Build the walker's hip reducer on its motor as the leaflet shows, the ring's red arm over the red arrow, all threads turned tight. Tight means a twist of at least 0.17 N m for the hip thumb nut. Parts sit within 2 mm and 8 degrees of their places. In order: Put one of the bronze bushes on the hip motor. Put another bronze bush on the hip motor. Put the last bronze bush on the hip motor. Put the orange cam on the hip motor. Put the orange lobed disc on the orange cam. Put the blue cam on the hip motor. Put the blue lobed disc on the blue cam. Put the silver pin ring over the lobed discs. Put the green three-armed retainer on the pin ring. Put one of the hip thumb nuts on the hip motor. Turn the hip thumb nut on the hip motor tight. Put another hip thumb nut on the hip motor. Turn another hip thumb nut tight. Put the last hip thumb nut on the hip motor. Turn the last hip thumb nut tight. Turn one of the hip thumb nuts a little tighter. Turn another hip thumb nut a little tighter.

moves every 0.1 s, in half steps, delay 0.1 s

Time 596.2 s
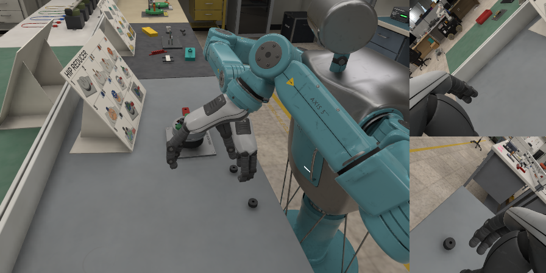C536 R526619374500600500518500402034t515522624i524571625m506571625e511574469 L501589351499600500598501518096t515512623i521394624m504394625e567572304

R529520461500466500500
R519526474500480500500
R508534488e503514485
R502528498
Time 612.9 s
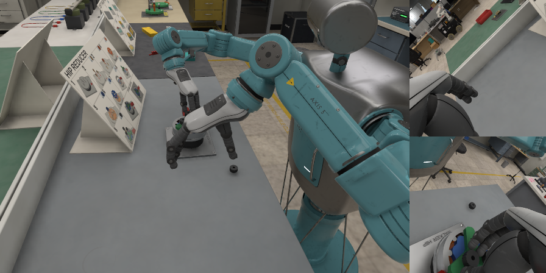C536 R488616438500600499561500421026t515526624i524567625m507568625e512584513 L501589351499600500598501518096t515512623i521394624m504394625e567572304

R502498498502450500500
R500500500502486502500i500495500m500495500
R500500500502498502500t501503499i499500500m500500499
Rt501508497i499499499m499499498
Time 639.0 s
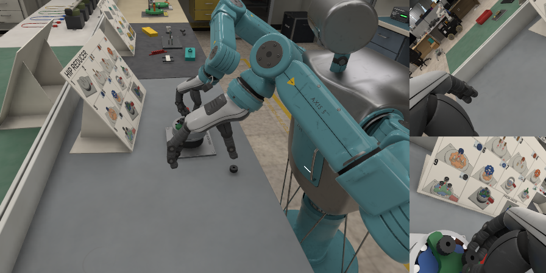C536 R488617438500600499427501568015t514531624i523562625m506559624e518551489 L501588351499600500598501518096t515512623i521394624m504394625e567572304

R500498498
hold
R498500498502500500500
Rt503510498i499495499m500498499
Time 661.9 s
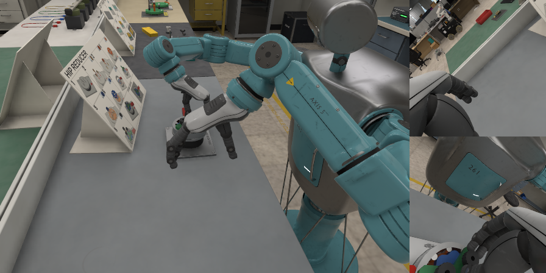C536 R494616430500600500594500467019t515530624i524563625m507564625e508582493 L501589351499600500598501518096t515512623i521394624m504394625e567572304

R500500502500606500500t502515495i499495498m499495498e519496602
R500500502498616500500t502515496i499493498m500495498
R502498500498618500500t504513496e536478599
R502498500498616498500
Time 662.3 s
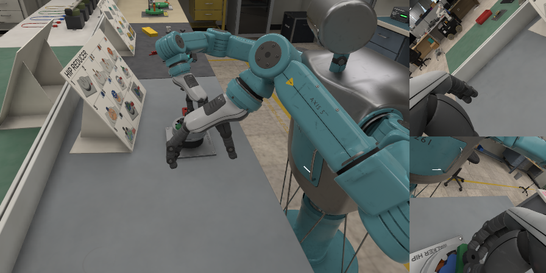C536 R494616430499600501546501411015t513533624i524563625m506562624e513579514 L501589351499600500598501518096t515512623i521394624m504394625e567572304

R502498500498610498500t504513496e539454561
R502498498498600500500i499493498
R502498498498592500500e526446519
R502498498498592500500
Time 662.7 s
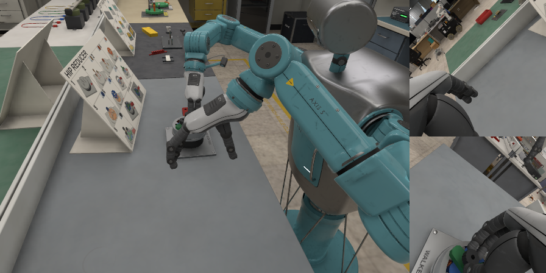C536 R494616431500600501479501402015t513532624i524563625m507561624e519572522 L501589351499600500598500518096t515512623i521394624m504394625e567573304

R502498498498594500500
R502500498500598502500e500448459
R502498498500604502500
R502498498500612502500t505514496e492440412
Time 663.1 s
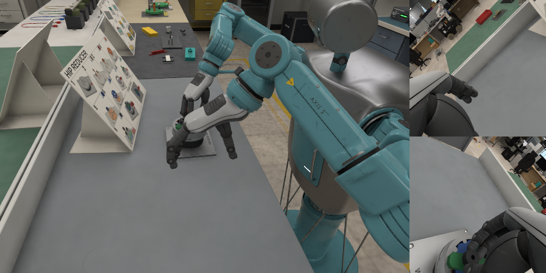C536 R494616431501600500421501438015t513532624i524563625m507561624e521562519 L501589351499600500598501518096t515512623i521394624m504394625e567572304

R499500496500616502500
R499498496500618502500e494456383
R500498498500618502500e502464381
R500498498502604502500
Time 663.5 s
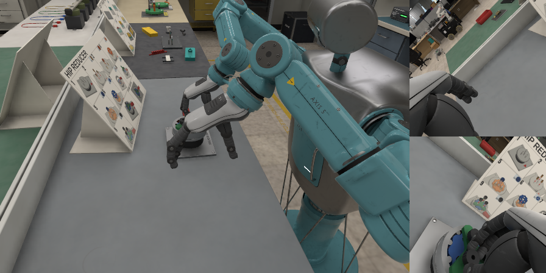C536 R495616431501600499404501528015t513532624i524563625m506561624e520549492 L501588351499600500598501518096t515512623i521394624m504394625e567572304

R500498498502562502500t506514496
hold
hold
hold
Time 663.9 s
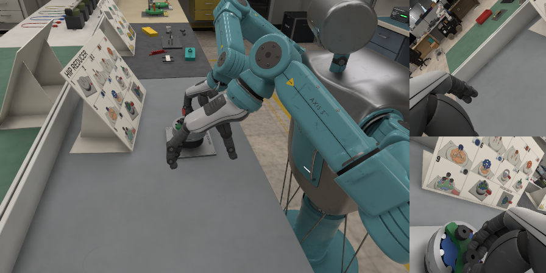C536 R495616430501600500421501561015t514532624i524563625m507562624e520549485 L501589351499600500598501518096t515512623i521394624m504394625e567573304

Rt503509498i499495499m500497499
Rt501502500i500499500m500499500
Rt500499500i500501500m500501500
Rt500499500i500501500m500502500
R498500498t500499500i500502500m500502500
Rt501498500i500502500m500502500
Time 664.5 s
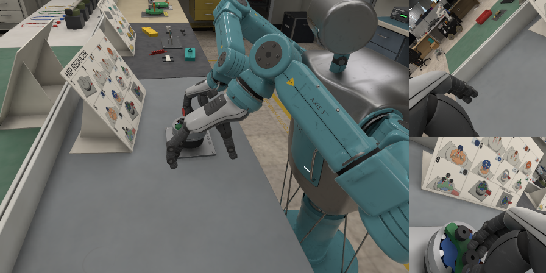C536 R495616430500600500421500561020t514530624i524565625m507564624e520549485 L501589351499600500598501518096t515512623i521394624m504394625e567573304

Rm500502500
Ri500500499
Rm500502500
hold
R500500500500486500500
R498500500500442500500i500500501e504496550
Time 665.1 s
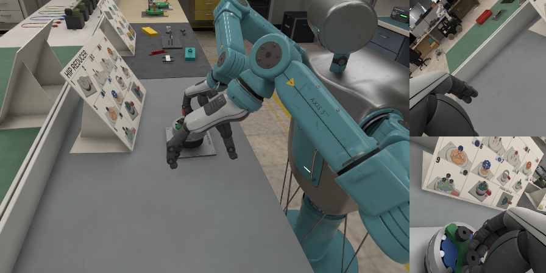C536 R495616430500600500419500558022t515528624i524566624m506565624e520549486 L501589351499600500598501518096t515512623i521394624m504394625e567573304

R498500502500402500500
R500502502500386500500e504520611
R500502500500384498500m500499500
R500500500500384498500
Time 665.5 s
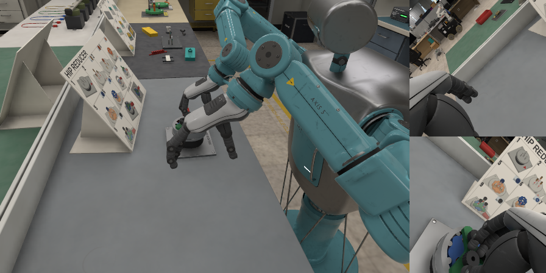C536 R494616430500600501400500495023t515528624i524566625m506566624e520551500 L501588351499600500598501518096t515512623i521394624m504394625e567572304

R500500502498388500500t500499500i500501500m500500501e511554594
R500500500498396500500
R498500500498404498500m500503501
R498500498498408498500
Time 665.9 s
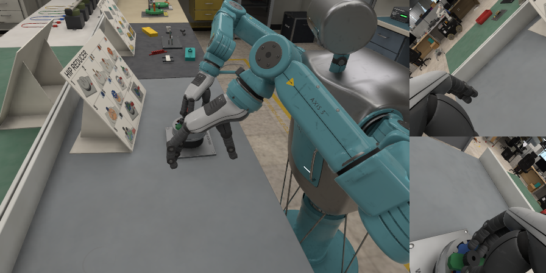C536 R495616430500600501434501425024t515527624i524566625m506565625e522561519 L501589351499600500598501518096t515512623i521394624m504394625e567573304

R498500500498410500500
R498500500500410500500t500499500
R498502500500404500500
R500502498500396500500
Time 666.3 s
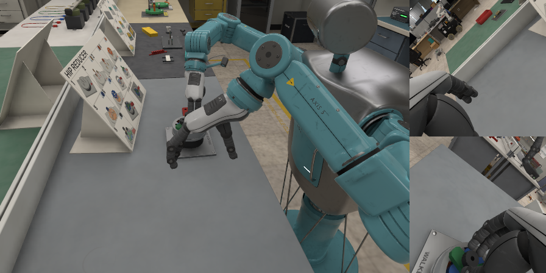C536 R494616430500600500504500400025t514527624i524567625m506567625e517575520 L501588351499600500598501518096t515512623i521394624m504394625e567573304

R500500498500390500500i500501500e460534424
R502500498500384500500m500501501
R502500500500382500500e468508392
R500502500502384502500t501501500i500499500m500500501
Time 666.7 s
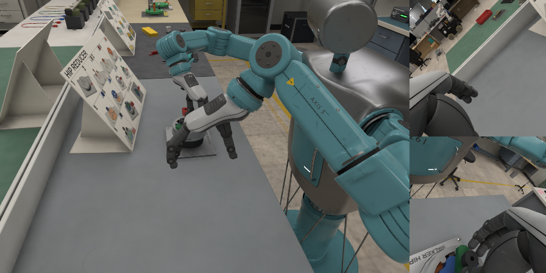C536 R494616430501600499577499436026t514527624i524567625m506568625e509581502 L501589351499600500598501518096t515512623i521394624m504394625e567572304

R500500500502416502500t501505500i500495500m500495500
R502500500502462502500m500494500
Rt500501500i499500500m500499499
R500500500t500504499i499500500m500499499
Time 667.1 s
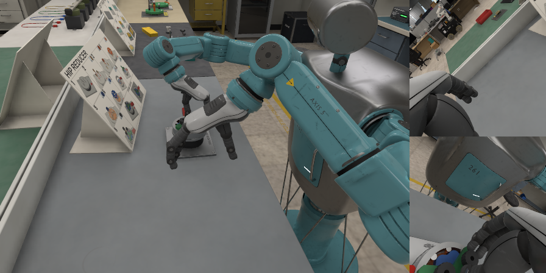C536 R494616430500600499595500469020t515529625i524564625m506563625e508581491 L501589351499600500598501518096t515512623i521394624m504394625e567572304

Rt501510497i499497499m500497498
Rt502515496i499494498m500494498
Rt501514496
R502500500500502500500t501514496i500494498m500495498
R502500500500534500500e506496538
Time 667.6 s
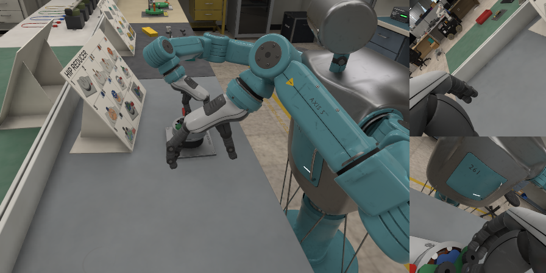C536 R494616430500600500595500469016t515531624i523563625m506561624e508581491 L501589351499600500598501518096t515512623i521394624m504394625e567572304

R500500500500582500500
R500500502500610500500e522494606
R500500500500616500500
R500500500498614500500e538476596
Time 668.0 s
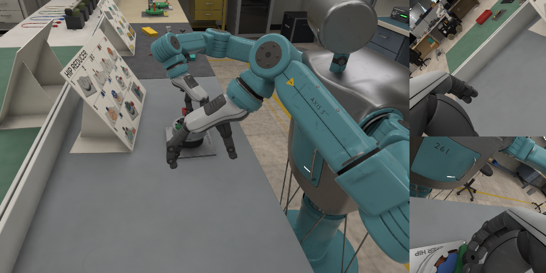C536 R494616430500600501569501428015t514532624i524562624m507561624e510580504 L501589351499600500598501518096t515512623i521394624m504394625e567573304

R502500500498612500500
R502500500498604500500e540450555
R500498500498596498500t504514496
R500498500498592498500
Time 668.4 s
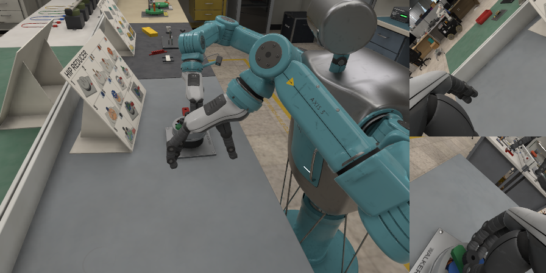C536 R494616431500600501486501401015t514532624i524562624m507561624e520569522 L501588351499600500598501518096t515512623i521394624m504394625e567573304

R502500498498592500500e521440494
R502500498500592500500
R502500498500594500500
R500500498500602500500
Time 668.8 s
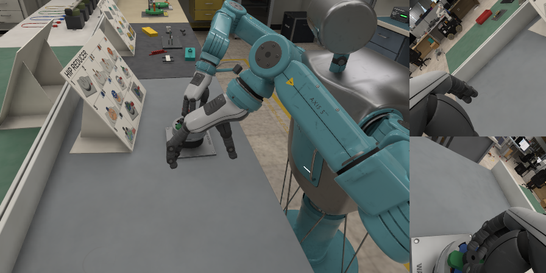C536 R495616431501600500433501426015t514532624i524562624m507562624e523560521 L501589351499600500598501518096t515512623i521394624m504394625e567573304

R500500498500610502500e493444407
R500500498502616502500
R498500498502618500500e496458380
R498500498502620500500
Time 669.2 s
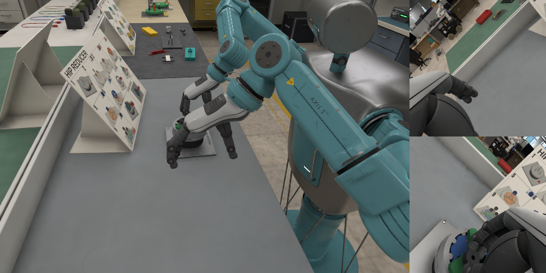C536 R495616431501600499400501506015t514532624i524562624m507562624e522548497 L501588351499600500598501518096t515512623i521394624m504394625e567572304

R500498498502606502500
R500500498502562502500t505514496i498494499m499494498
hold
hold
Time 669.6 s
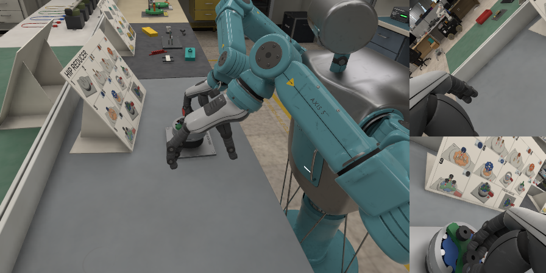C536 R495616430500600499421500561015t515532624i524562625m506561624e521547485 L501589351499600500598501518096t515512623i521394624m504394625e567572304

hold
Rt502509498i500496499m500497499
Rt500502500i500499500m500499500
Rt500499500i500501500m500501500
Rt500499500i500502500m500502500
Rt500499500i500502500m500502500
Rt500498500i500503500m500503500
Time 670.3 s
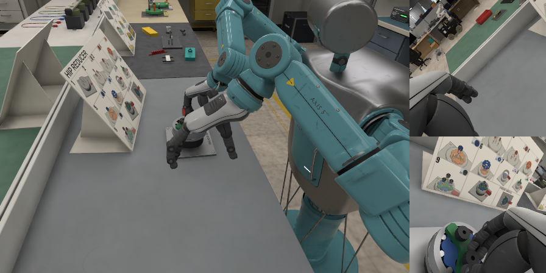C536 R495616430500600500421500561020t515529624i523565625m506563624e521547484 L501589351499600500598501518096t515512623i521394624m504394625e567572304

Ri500502500
Rm500503500
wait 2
R498500500500486500500m500503501
R498500500500442500500e504498548
R498500502500402498500
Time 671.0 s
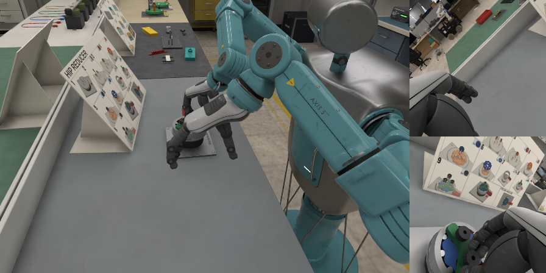C536 R495616430500600500416500554023t515528624i523566625m506564624e521547488 L501589351499600500598501518096t515512623i521394624m504394625e567573304

R498502502500386498500e502522612
R500502500500382500500
R502500500498384500500i500501500m500499500e506550609
R500500500498388500500
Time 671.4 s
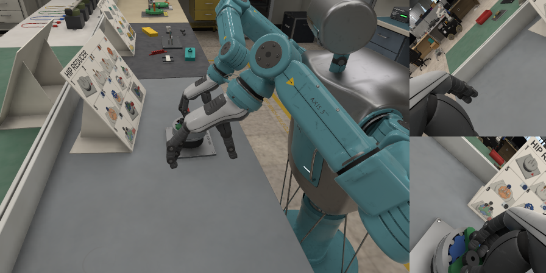C536 R494616430500600501403501474023t515528624i523566625m505565624e522554511 L501588351499600500598501518096t515512623i521394624m504394625e567573304

R500502498498396500500
R498502498500404498500m501502501e501546547
R498500498500408498500
R498498498498410498500t500499500m500501500
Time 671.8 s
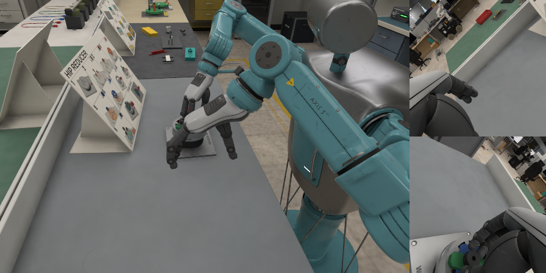C536 R495616430500600501440501420023t515528624i523566625m506565624e522562521 L501589351499600500598501518096t515512623i521394624m504394625e567573304

R498500500498410500500m500501500
R498502500500404500500
R500500500500396500500
R500500498500390500500i501501500m500501501
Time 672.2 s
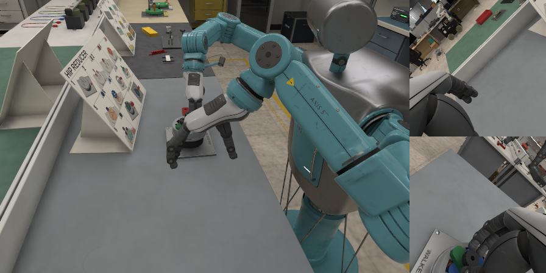C536 R494616430500600501513501401025t515527624i523566625m506566625e515576517 L501588351499600500598501518096t515512623i521394624m504394625e567573304

R500500498500384500500e463524410
R502502498500382500500
R502500500500382500500t500501500i500499500m500499500
R500502500502416502500t500505500i500496500m500495500e487498415
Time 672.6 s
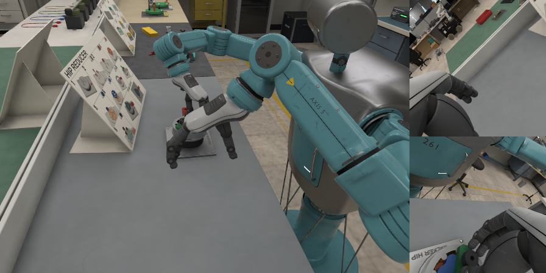C536 R494616430501600499583499445026t515527624i524567625m506567626e508580496 L501588351499600500598501518096t515512623i521394624m504394625e567572304

R500500500502464502500m500495500
R500500502502492502500t500501500i500498500m500499500
Rt500504499i499500500m500499499
Rt501509497i499498499m500497498
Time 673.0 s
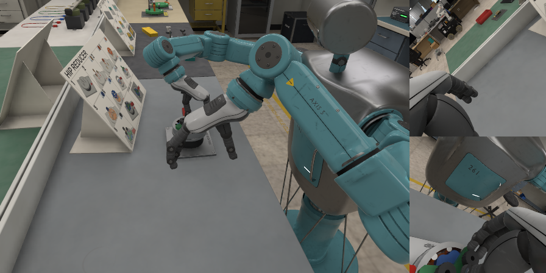C536 R494616430501600499595499469020t515529625i524564625m506563626e508580491 L501588351499600500598501518096t515512623i521394624m504394625e567573305

Rt502515495i499495498m500494497
hold
Rt501514496i499494499m500494498
R502498498500534500500
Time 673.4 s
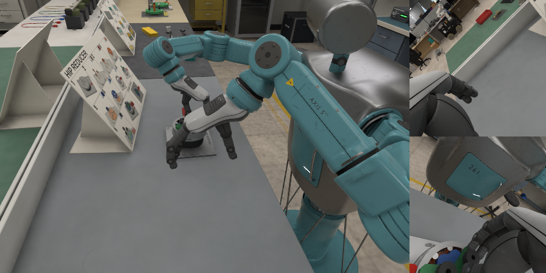C536 R494616430500600500595500469016t515532624i523563624m506562624e508580491 L501589351499600500598501518096t515512623i521394624m504394625e567573304

R502498500502582502500
R500500502500610502500m500496498e524492609
R500500500498618500500
R500500500498616498500e540472596
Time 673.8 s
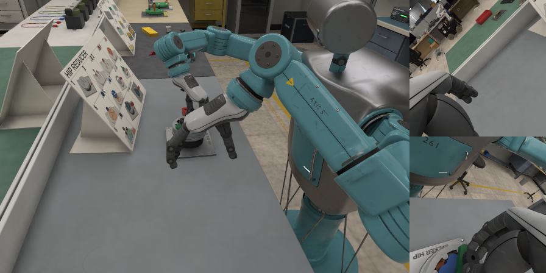C536 R494616430499600501551501414016t515532624i523562625m507561624e512578510 L501588351499600500598501518096t515512623i521394624m504394625e567572304

R500498500498610498500
R500498500498602500500e539450551
R500498498498594500500
R500498498498590500500e529440510
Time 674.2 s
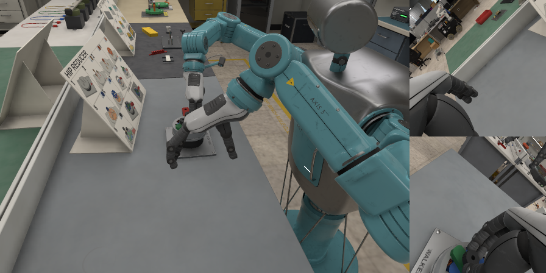C536 R494616431500600501486501401016t515532624i523562625m507562624e519571521 L501588351499600500598501518096t515512623i521394624m504394625e567572304

R500500498498588498500
R500500498500588500500
R500498498500590500500
R500500498500602500500t503514496
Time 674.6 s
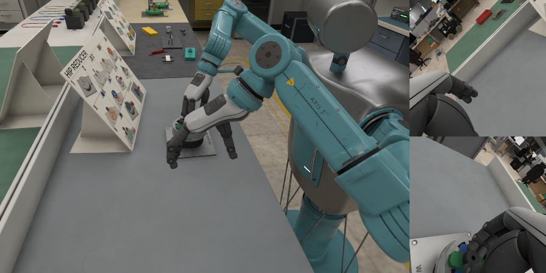C536 R494616430500600500429500429016t514532624i523562625m507562624e523559520 L501588351499600500598501518096t515512623i521394624m504394625e567572304

R500500498500614500500
R498500498502620500500e492450391
R498500498502620500500
R500500500502620500500e498474380
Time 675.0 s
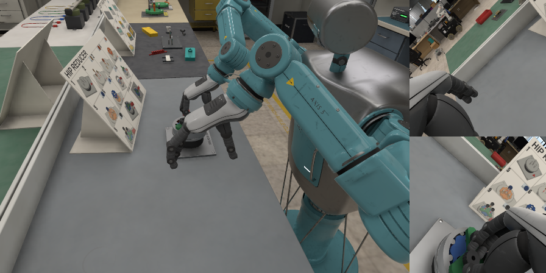C536 R495616430501600499400501504016t514532624i523562625m507562624e522549504 L501589351499600500598501518096t515512623i521394624m504394625e567573304

R500498500502608502500
R500500500502566502500
R500500500502524500500t504514496
hold
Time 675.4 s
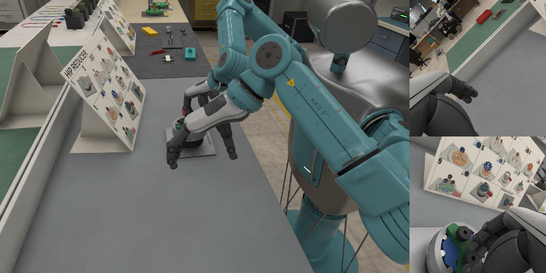C536 R495616430499600500421500561016t514532624i523562625m507562624e522546484 L501589351499600500598501518096t515512623i521394624m504394625e567573304

hold
Rt502510497i500496499m499496499
Rt501503500i500499500m500499500
Rt500499500i500501500m500501500
Rt500499500i500502500m501502500
Rt500499500i500502500m500503500
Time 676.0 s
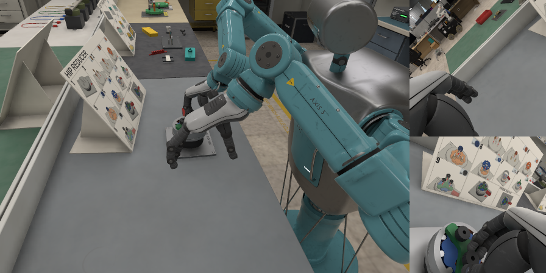C536 R495616430499600500421499561018t515530625i524563625m506562624e522546484 L501589351499600500598501518096t515512623i521394624m504394625e567573304

Rt500498500i500503500m500503500
Rm500503500
Rm500503501
Rm500504501
hold
R500502500500490500500
R498502500500448498500m501504501
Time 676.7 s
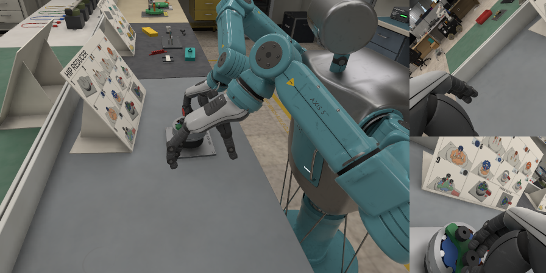C536 R495616430500600500421500561023t514528624i524566625m506564624e522546484 L501589351499600500598501518096t515512623i521394624m504394625e567573304

R496502501498406498500e502506589
R498502502498386500500
R500500502500382500500
R500500500500382500500i500501500m500498500e507546613
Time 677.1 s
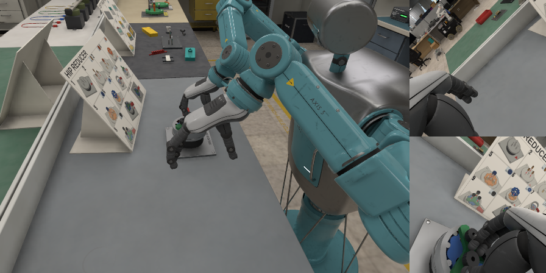C536 R494616430500600500400500509024t514528624i523565625m507568625e522548499 L501589351499600500598501518096t515512623i521394624m504394625e567573304

R500500500498386500500t500499500m500499500
R500504498500396498500m500501501
R498504498500404498500
R498500498498408500500
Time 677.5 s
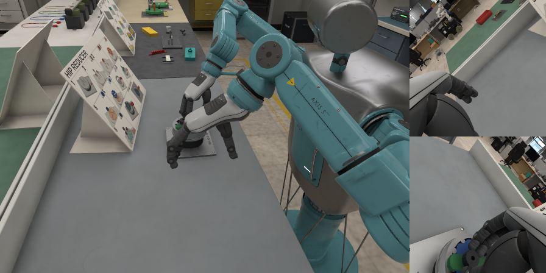C536 R494616430500600501432501427024t514527624i523566625m507565624e522561521 L501589351499600500598501518096t515512623i521394624m504394625e567573304

R498498500498412500500t501500500m500501500
R500500500500412498500i500501500
R500502500500406498500
R500502498500398500500m500501501
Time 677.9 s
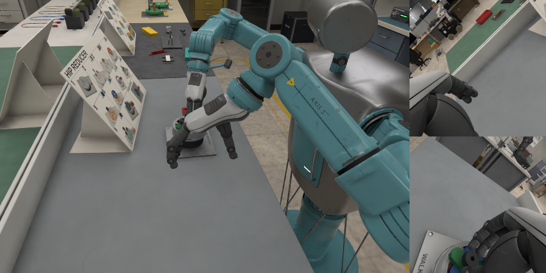C536 R494616430500600501483501401025t515527624i523567625m507566625e519570522 L501588351499600500598501518096t515512623i521394624m504394625e567573304

R500500498500392500500e462534432
R500500498500386500500
R500500500500382500500
R500502500500382502500e473508387
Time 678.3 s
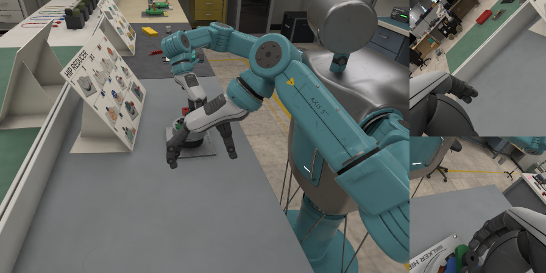C536 R494616430500600500566500425026t515527624i523567625m507567626e510580503 L501588351499600500598501518096t515512623i521394624m504394625e567572304

R502502498500408502500t500505500i501496500m499494500
R502500498502454502500
Ri500496500
R500500502t500503499i500501500m500500499
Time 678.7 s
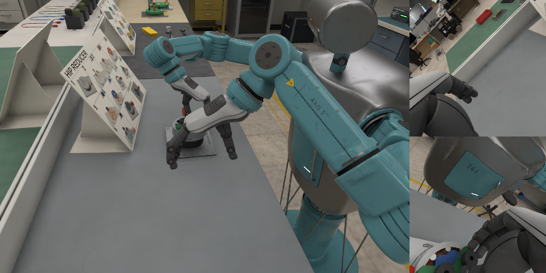C536 R494616430501600499595499469020t515529625i524565625m506563626e508580491 L501589351499600500598501518096t515512623i521394624m504394625e567572304

R500500500502526502500t501507498i499499500m500498499
R500500500502572500500t501512497i499497499m500496498e510496569
R500500502500606500500t501514496i499495499m500495498
R500500502500618500500t502514496i499495498m500496498e530486608
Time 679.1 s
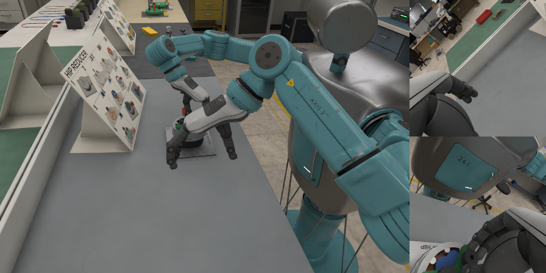C536 R494616430500600501579501439016t514531624i523563625m506561625e510579503 L500589351499600500598501518096t515512623i521394624m504394625e567573304

R502500502498616500500t503515495i499493498m500493497
R502498500498612500500t504515496e541466581
R502498500498606500500e543444559
R502498500498598500500
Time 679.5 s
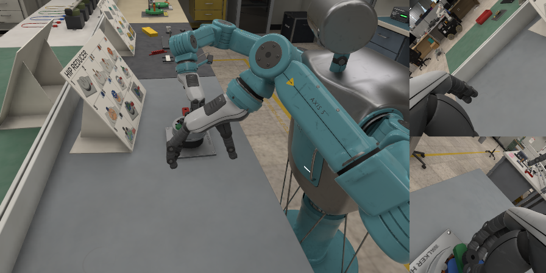C536 R494616430500600501507501400015t514532624i523563625m506560624e518571520 L501588351499600500598501518096t515512623i521394624m504394625e567572304

R504498499498590500500e532440518
R504498497498588500500t504513496i499495498m500495498
R504498497498588500500t504512497i499495499
R502498498498588500500t504511497i500496499m500496499
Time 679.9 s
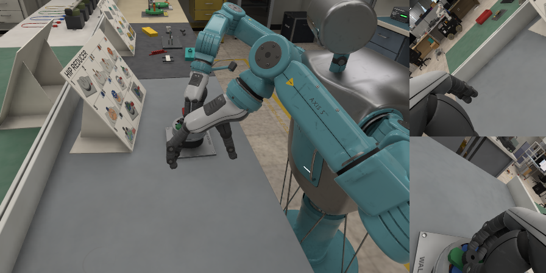C536 R494616431500600501451501413015t514532624i523563625m506560624e523562522 L501589351499600500598501518096t515512623i521394624m504394625e567573304

R502500498500598500500
R502500498500612500500t504510497
R502502498500618502500t504509497i499497499m499496498e495446393
R500502498500620502500t504508498i499498500m499497499
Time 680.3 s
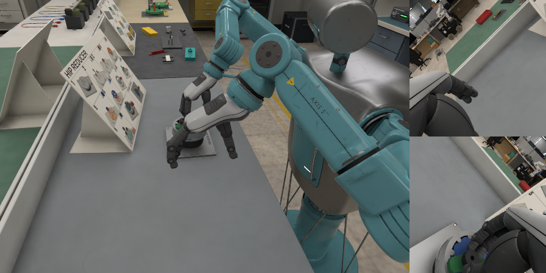C536 R494616431501600500405501468016t514531624i524562625m507561625e523552511 L501588351499600500598501518096t515512623i521394624m504394625e567572304

R499500496500620502500i499498499m499496498
R499500496502614502500t504512497i499496499m500495498e500484388
R500500498502574500500t504513496i499495498
R500500500500530500500t504514496m500494498
